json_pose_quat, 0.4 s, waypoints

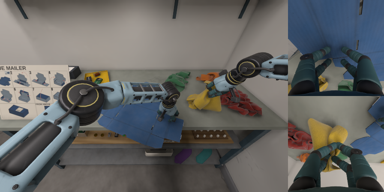R 569 -341 984, 47 6 -88, -12 99 0, 0, tips 19 -3 131, 19 6 133, -19 -5 128, -19 -18 134. L 531 -134 843, 23 -15 -96, 58 82 1, 24, tips 19 20 131, 19 -20 131, -19 -20 132, -19 20 131. Base. Camera 136 -1 1330, 76 0 -65, 0 -100 0
{"right": {"position": [0.569, -0.341, 0.984], "rotation": [0.243, -0.058, 0.968, 0.016], "gripper": 0.000, "thumb": [0.019, -0.003, 0.131], "index": [0.019, 0.006, 0.133], "middle": [-0.019, -0.005, 0.128], "ring": [-0.019, -0.018, 0.134]}, "left": {"position": [0.531, -0.134, 0.843], "rotation": [0.132, 0.300, 0.944, -0.036], "gripper": 0.024, "thumb": [0.019, 0.020, 0.131], "index": [0.019, -0.020, 0.131], "middle": [-0.019, -0.020, 0.132], "ring": [-0.019, 0.020, 0.131]}, "base": [0.000, 0.000, 0.000]}

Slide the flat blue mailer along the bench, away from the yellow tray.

{"right": {"position": [0.551, -0.339, 0.941], "rotation": [0.187, -0.059, 0.981, 0.011], "thumb": [0.019, 0.021, 0.114], "index": [0.019, -0.033, 0.103], "middle": [-0.019, -0.032, 0.106], "ring": [-0.019, 0.026, 0.105]}, "left": {"position": [0.530, -0.134, 0.836], "rotation": [0.138, 0.298, 0.943, -0.043], "gripper": 0.010, "thumb": [0.020, 0.018, 0.131], "index": [0.019, -0.012, 0.129], "middle": [-0.019, -0.021, 0.131], "ring": [-0.019, 0.021, 0.131]}}
